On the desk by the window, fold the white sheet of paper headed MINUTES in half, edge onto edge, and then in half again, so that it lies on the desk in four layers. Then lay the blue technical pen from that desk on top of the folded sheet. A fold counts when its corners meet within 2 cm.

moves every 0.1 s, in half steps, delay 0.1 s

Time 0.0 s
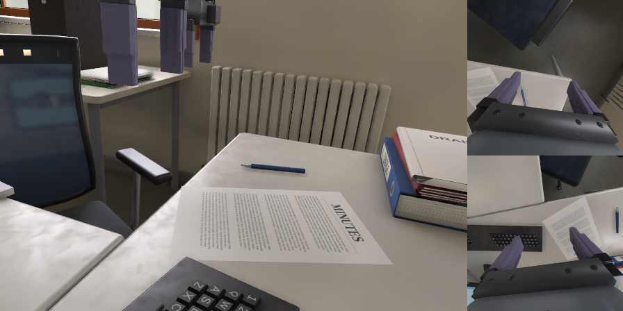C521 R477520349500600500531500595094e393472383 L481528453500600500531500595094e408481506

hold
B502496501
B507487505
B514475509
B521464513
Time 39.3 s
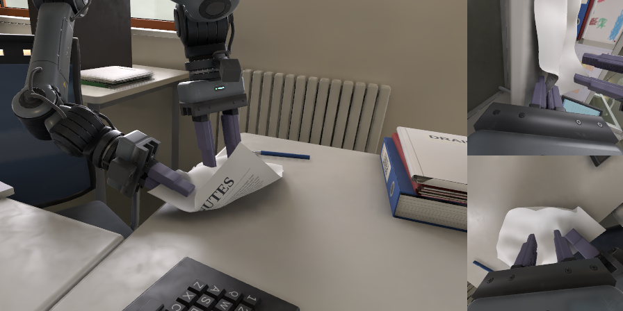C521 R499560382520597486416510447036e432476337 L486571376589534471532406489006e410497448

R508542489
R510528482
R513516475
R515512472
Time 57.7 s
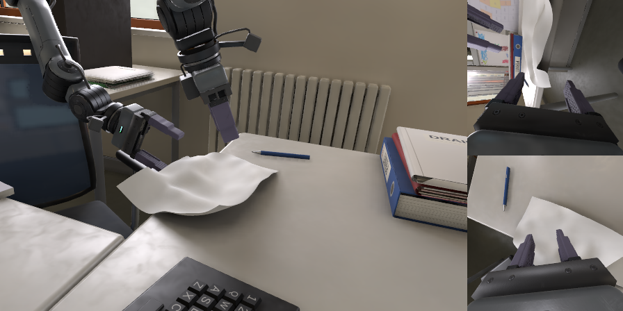C521 R500550400534593515521507403045e434471326 L473572425588537471464593511080e373494485

R472486392498534521508 L498500465500500500494
R473500390498534521500 L498500470
R477506392496534520505 L497500480
R476514396497532519500 L499500490
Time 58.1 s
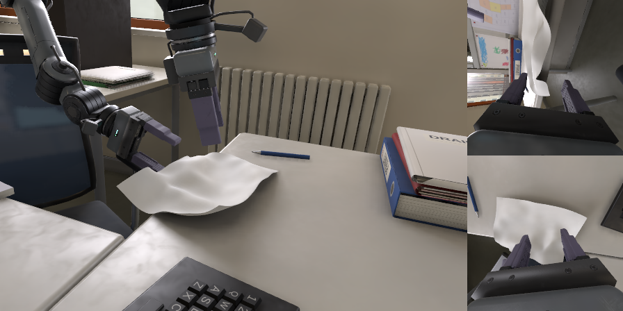C521 R494545376522597506495507400061e430470316 L472572418588537471464593511070e374495481

R481518405498528517500
R484518421500522513500
R489516444500518509500
R493510471
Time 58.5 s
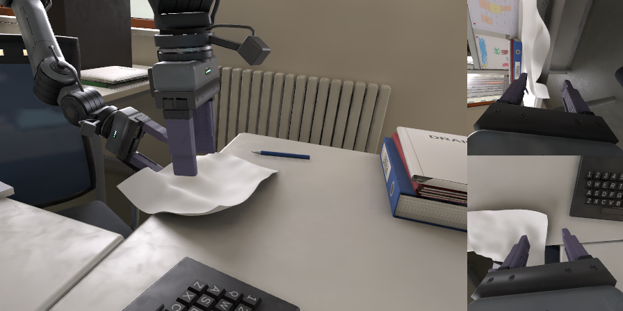C521 R490549355511599501473504404066e426468309 L472572417588537471464593511070e374495480

R498504492499502502503
R500500500
hold
hold
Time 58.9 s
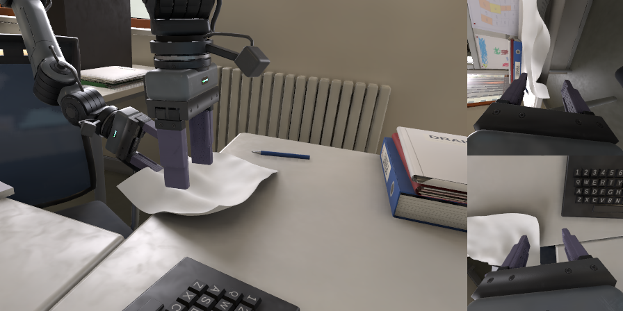C521 R489550352509600500469503405069e426468307 L472572417588537471464593511070e374495480

hold
hold
R489510503501504503500
R477524506500508504500 L503500499500502500497
R464538508500510504500 L510500494501504498500
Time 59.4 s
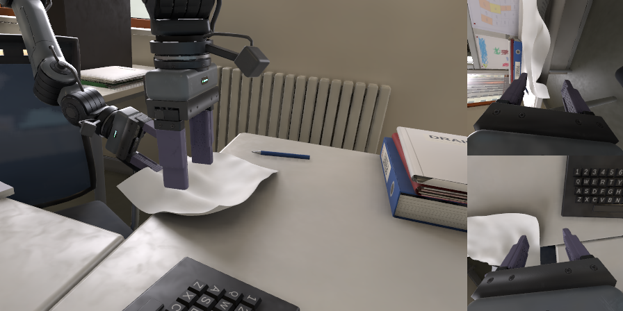C521 R488551352508600500468503405069e425469308 L472572417588537471464593511070e374495480

R459550508499512506500 L521500486501508498500
R460562506498516508500 L538498473499512497500
R467568507498516508500 L549496465497516496493
R477564508497514505500 L543498471499514497500
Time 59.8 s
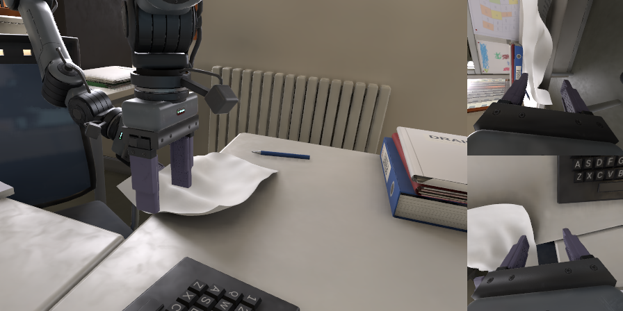C521 R480561353503600499459500409069e422473310 L477572414587536466466593513067e378497480

R486556504498512504500 L528500481499510497460
R493544501500508504500 L512500491500506500460
R496528498498506504500 L504500497500502500467
R500512500
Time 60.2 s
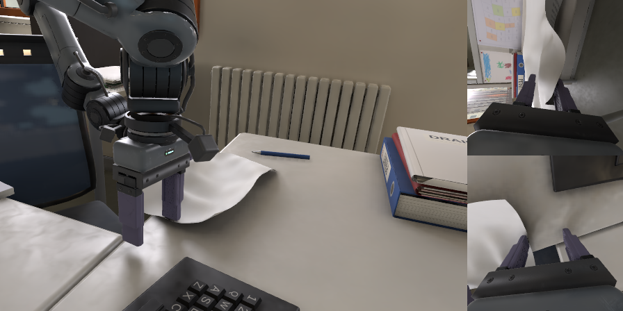C521 R476574354499600497451497413069e421477315 L483572409585534459469594515031e385498480

L500500500
R497506501500500500500
L499500502
L502500508
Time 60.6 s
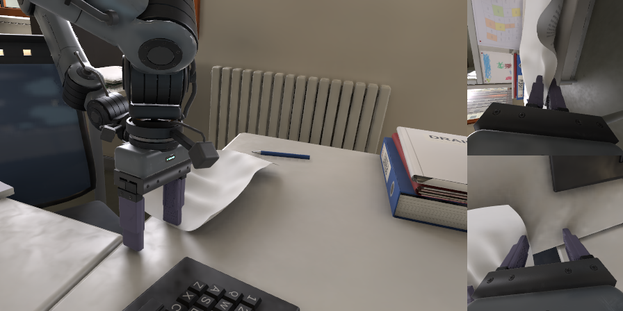C521 R476575354499600497450497414069e421477315 L484572409585534459470594515013e385498480

L505500516
L509498525
L513498530e510498528
L516498534e513498530
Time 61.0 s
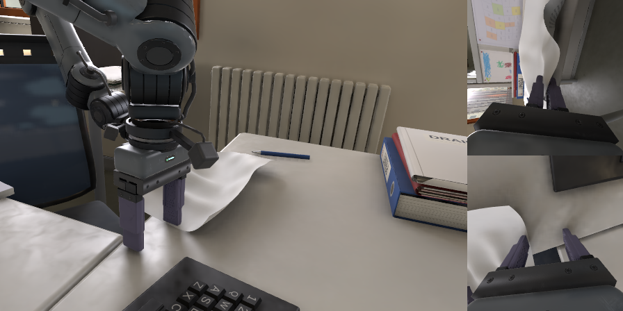C521 R476575354499600498450497414069e421477315 L485572412585534459469594515013e386498482

L519496537e508496527
R496504498 L516498538e506496523
L515498535500500500500e505496521
L513498527
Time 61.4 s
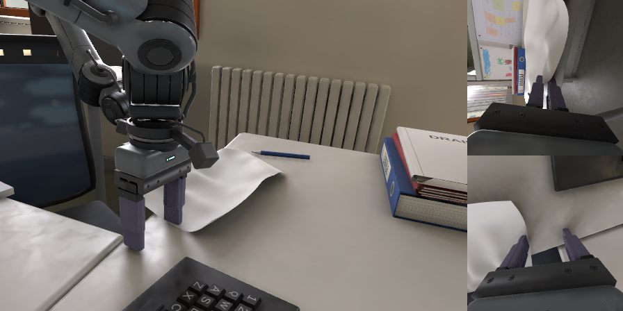C521 R477575355499600498450498414069e421477315 L488571419584534459469594515013e388497487

L508498518
hold
hold
hold
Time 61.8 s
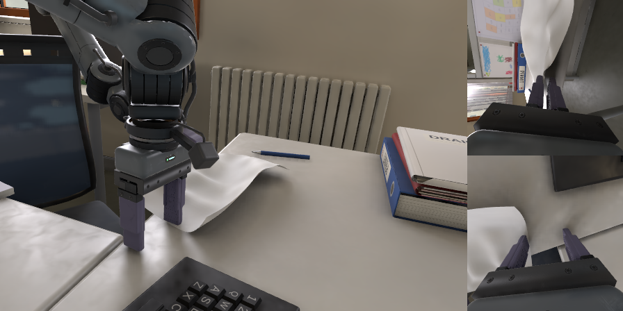C521 R477575355499600498450498414069e421477315 L491571423584534459469594515013e388497490

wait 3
L500500500500500500494
L500500500500500500494
L500500500500500500494
hold
hold
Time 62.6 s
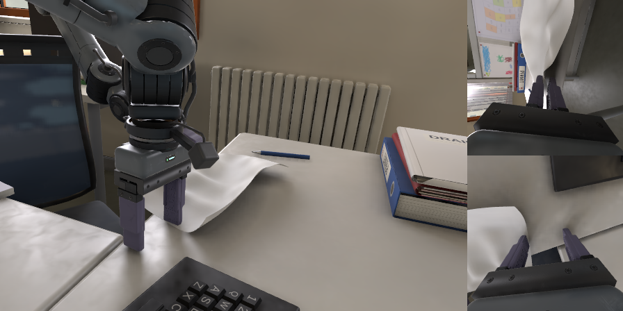C521 R477575355499600498450498414069e421477315 L490571423584534459469594515007e388497490

L499500502500500500495
hold
hold
hold
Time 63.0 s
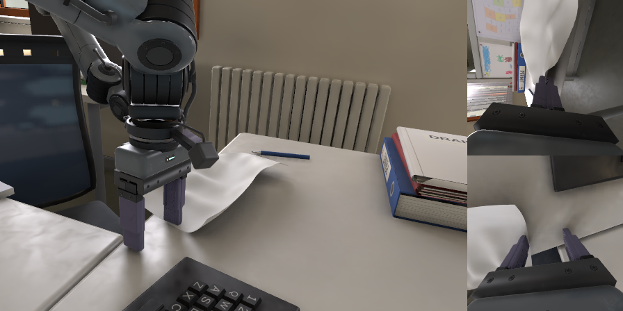C521 R477575355499600498450498414069e421477315 L490571424584534459469594515004e388497490

L498502499
hold
hold
L497500501
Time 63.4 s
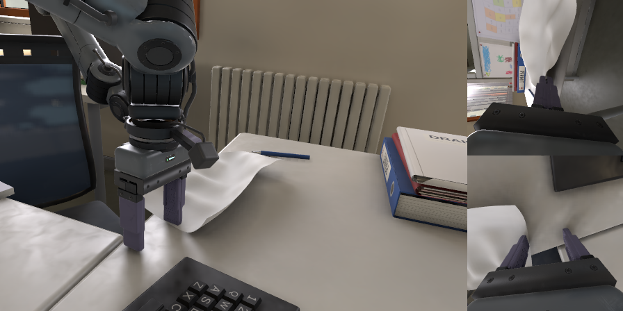C521 R477575355499600498450498414069e421477315 L490571424584534459470594515002e388497490

L494500503
L486500509500496500500
L476502514500494500500
L472504519500494500500
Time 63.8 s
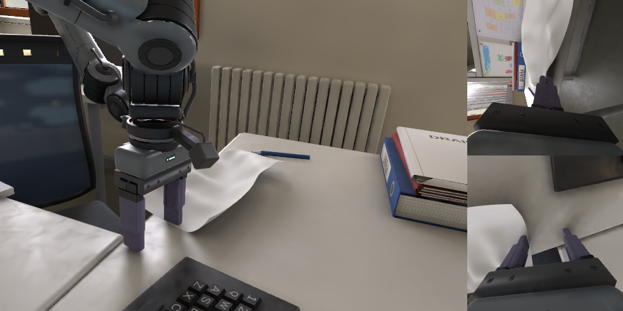C521 R477575355499600498450498414069e421477315 L488571424585534460469594514002e387497490

L473506524500494500500
L477510526502494501500
L484510521502494501500
L490510515
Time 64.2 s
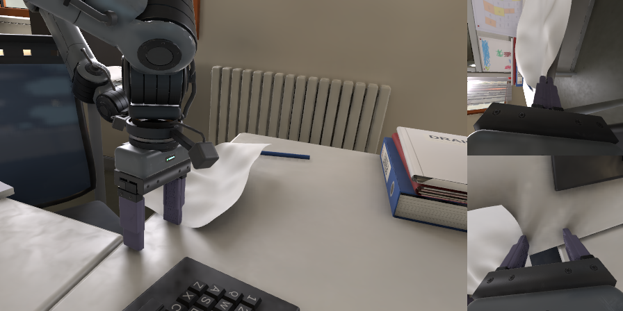C521 R476575355499600498450498413069e421477315 L483573428586535463468594513002e382496491

L496506512
L500502509501498498500
hold
hold
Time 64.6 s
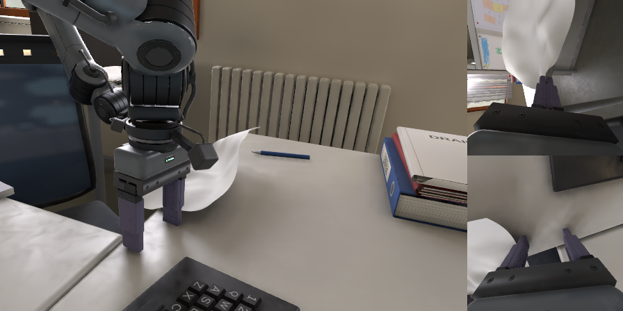C521 R476575354499600498450497414069e421477315 L482574430587534465468594513002e381495490

hold
hold
hold
hold
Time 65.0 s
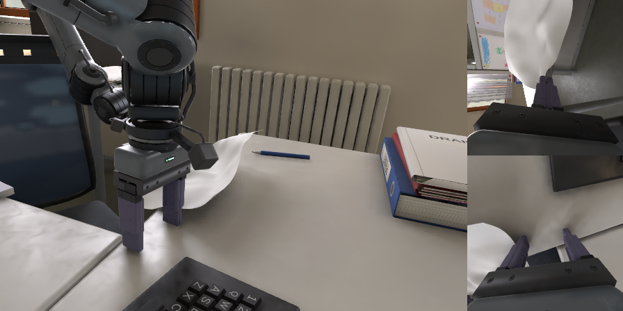C521 R476575354499600498450497414069e421477315 L482573430587534465469594513002e381495490

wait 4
R499482502
R501458507500496500500
R513438523500494500500
R518430542500494500500
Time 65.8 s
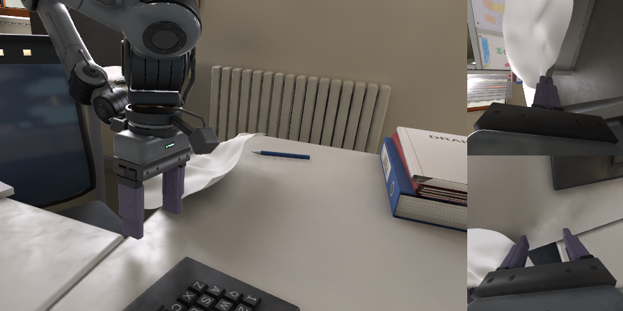C521 R476569355499600498451497413069e421476314 L482573430587534465469594513002e381495490

R530442571503494499500
R536468590503494499500e560476557
R538506593502492501500e559478575
R538536586500492500500
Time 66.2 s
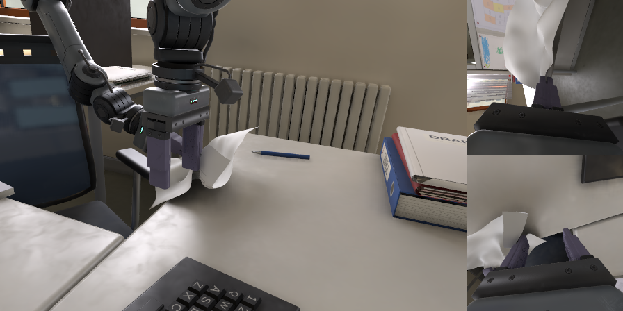C521 R483559372500600499456499410069e430473321 L482573430587534465469594513002e381495490

R524560565501494498500
R514568542503494499500 L496502498499500502540
R500566516 L497502496499502502540
R486558504499496502500 L495502497500502500540
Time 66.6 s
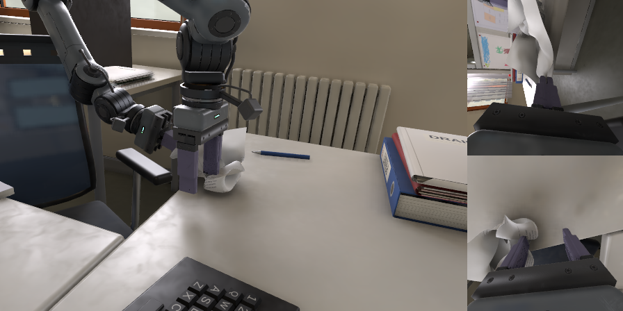C521 R491569384501600501460501409069e437472337 L483573430587534465468594513002e381495490

R481546497 L494502499500500500540
L496502500500500500540
L498500504500500500529
hold
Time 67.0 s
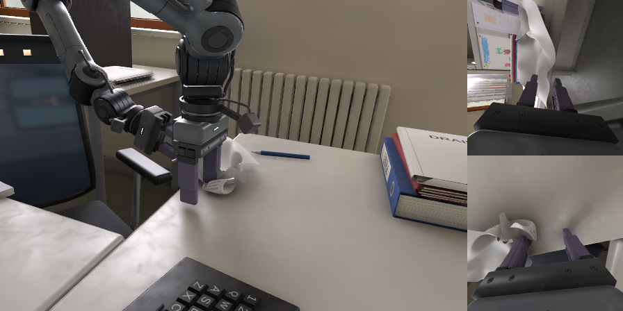C521 R490573385502600503461503408069e436473339 L482574430587534465469594513039e381495490

hold
L497500501
hold
hold
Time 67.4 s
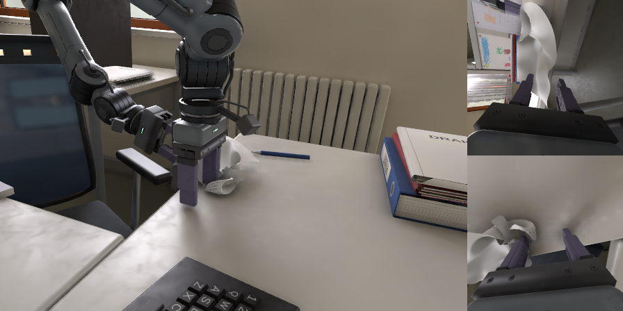C521 R490574385502600502461502408069e436473340 L482574430587534465468594513046e381495490

hold
hold
hold
hold
L497500501500500500524
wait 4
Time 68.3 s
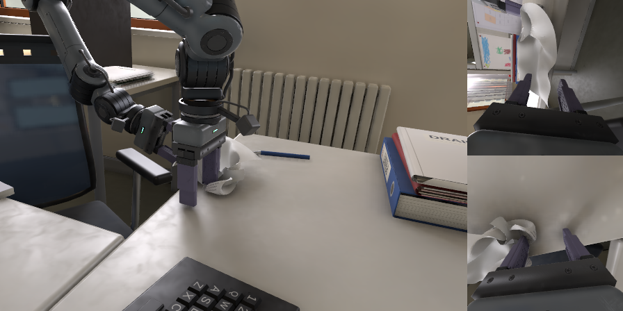C521 R490574385502600502461502408069e436473340 L482573430587534465469594513060e381495490

hold
hold
L503502499
L508502498
L518500496500498500500
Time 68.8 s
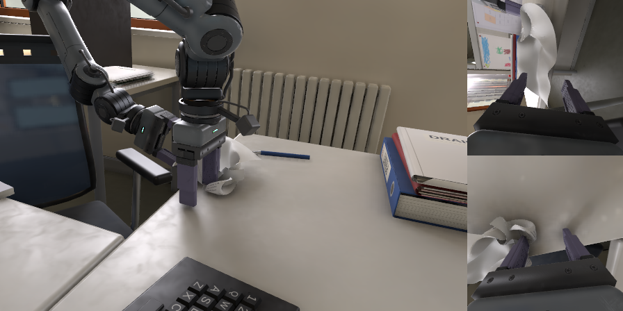C521 R490574385502600502461502408069e436473340 L483574430587534465469594513070e381495490

L525500495502496501500
L523500494502496501500
L518500496500496500500
hold
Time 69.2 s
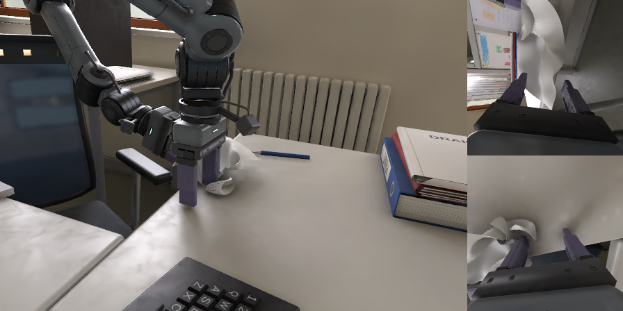C521 R490574385502600502461502408069e436473340 L488573429588534467468594512070e384497487

L500502500
L497502501499500502460
L497500501500500500460
L497500501500500500460
